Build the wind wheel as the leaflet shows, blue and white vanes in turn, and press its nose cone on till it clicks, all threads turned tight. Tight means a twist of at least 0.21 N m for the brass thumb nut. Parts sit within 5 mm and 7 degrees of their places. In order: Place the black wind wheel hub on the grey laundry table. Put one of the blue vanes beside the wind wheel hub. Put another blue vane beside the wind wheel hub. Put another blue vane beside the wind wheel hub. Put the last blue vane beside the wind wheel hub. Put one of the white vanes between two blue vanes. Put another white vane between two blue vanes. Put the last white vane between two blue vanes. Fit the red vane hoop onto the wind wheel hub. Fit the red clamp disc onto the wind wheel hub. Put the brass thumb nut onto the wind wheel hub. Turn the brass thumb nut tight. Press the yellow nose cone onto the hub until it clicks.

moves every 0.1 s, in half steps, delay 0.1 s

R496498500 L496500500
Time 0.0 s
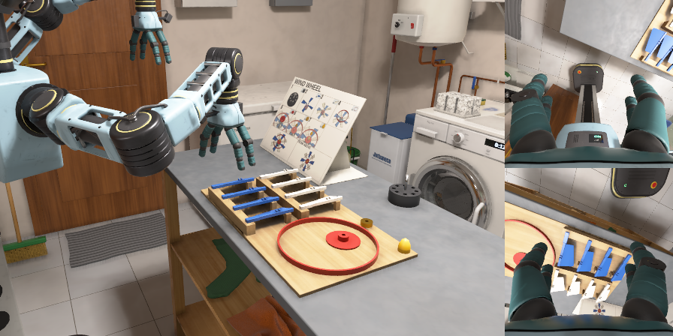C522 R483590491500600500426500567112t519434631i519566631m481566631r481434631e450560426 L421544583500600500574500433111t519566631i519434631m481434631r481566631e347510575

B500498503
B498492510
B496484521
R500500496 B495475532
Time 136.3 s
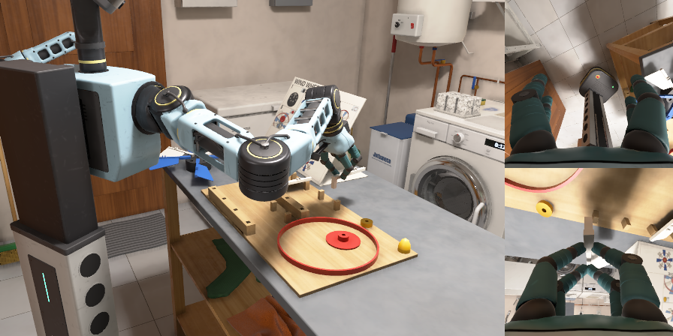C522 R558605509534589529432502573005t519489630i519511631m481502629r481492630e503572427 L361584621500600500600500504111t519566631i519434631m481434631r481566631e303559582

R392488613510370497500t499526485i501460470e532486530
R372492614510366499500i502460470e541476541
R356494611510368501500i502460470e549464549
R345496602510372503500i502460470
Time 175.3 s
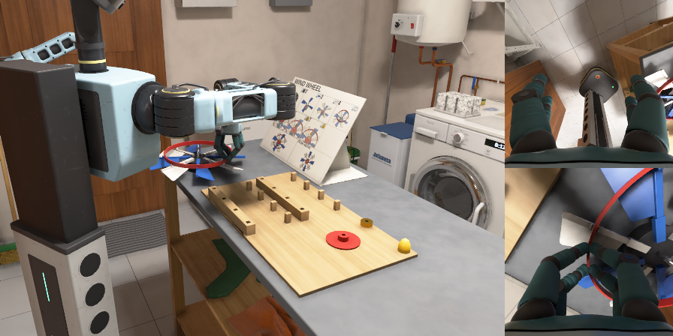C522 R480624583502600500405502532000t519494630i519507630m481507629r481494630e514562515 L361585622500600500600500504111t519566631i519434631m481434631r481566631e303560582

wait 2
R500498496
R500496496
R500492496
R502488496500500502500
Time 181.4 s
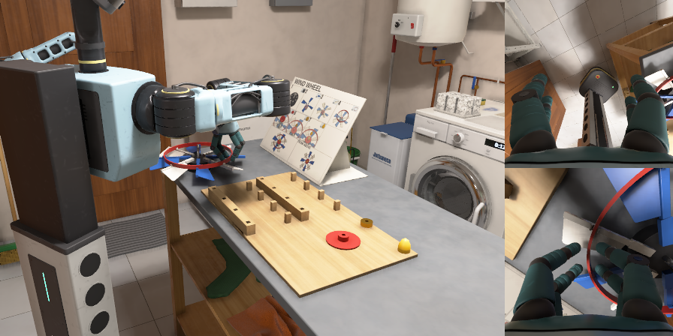C522 R480624583512599496406513532030t518476631i519522631m481523630r481478631e511561519 L361585622500600500600500504111t519566631i519434631m481434631r481566631e303560582

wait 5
R500498498
R500494498
R500486498
R500474498
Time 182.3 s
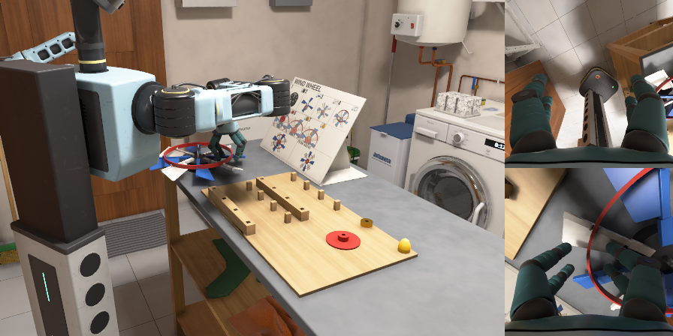C522 R480624583512599496406513532046t518469631i519531631m481531631r481469631e511560519 L361585622500600500600500504111t519566631i519434631m481434631r481566631e303560582

R500458496
R502438494e502470496
R507420488500498500500e507462488
R520416469500494500500e520458467
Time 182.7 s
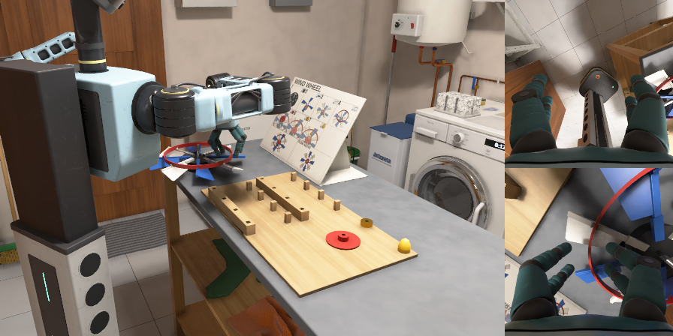C522 R480618583512599496406513532046t518469631i519531631m481531631r481469631e512558519 L361585622500600500600500504111t519566631i519434631m481434631r481566631e303560582

R540424441500490502500
R562440406500486502500
R584458377500480504500
R603474361500476504500
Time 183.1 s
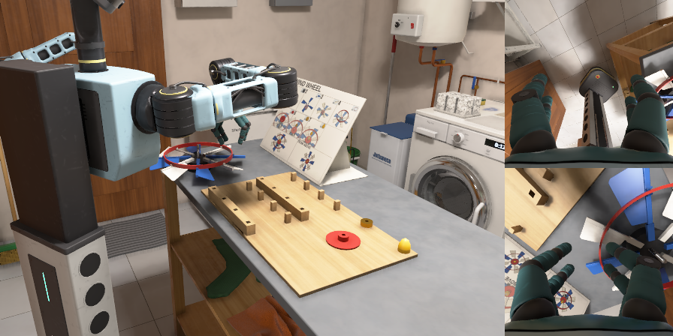C522 R485606576512599497405512527046t518469631i519531630m481531631r481469631e516552511 L361585622500600500600500504111t519566631i519434631m481434631r481566631e303560582

R614486353500474506500
R622494354500474506500
R628498360498474506500
R631500362498474504500
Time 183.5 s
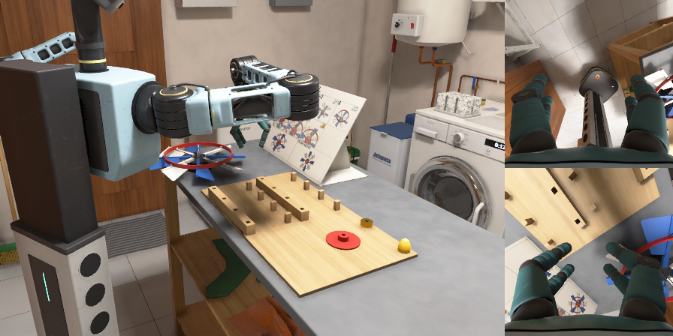C522 R501603555509600500402509515046t518469631i519531630m481531631r481469631e525554484 L361585622500600500600500504111t519566631i519434631m481434631r481566631e303560582

R631500362498474504500
R626500358498476504500
R616500349498476504500
R605500341498476504500
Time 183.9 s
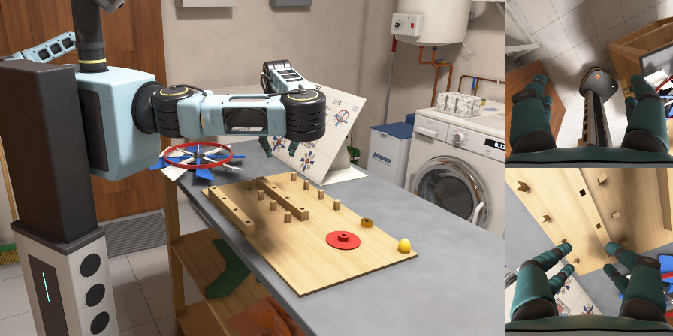C522 R521603535506600501400506501046t518469631i519531630m481531631r481469631e523557458 L361585622500600500600500504111t519566631i519434631m481434631r481566631e303560582

R591500332498476504500e429520369
R580504327496476504500e422524381 Le502500502
R572508322496476504500e417526394
R570516326496476504500
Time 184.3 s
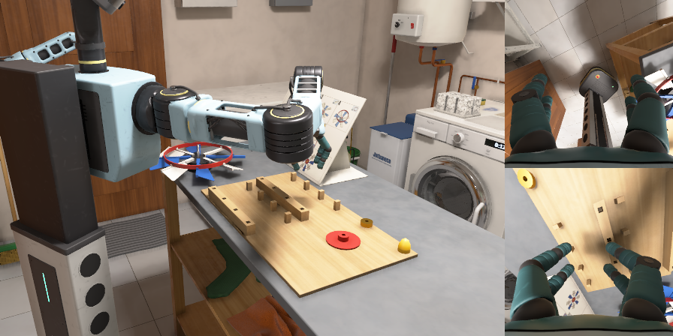C522 R537603510503600502401503488046t518469631i519531630m481531631r481469631e513560437 L361585621500600500600500504111t519566631i519434631m481434631r481566631e303560582

R569528334498476504500
R564542354498478504500
R554552383498482502500
R539562418496488500500e471508478
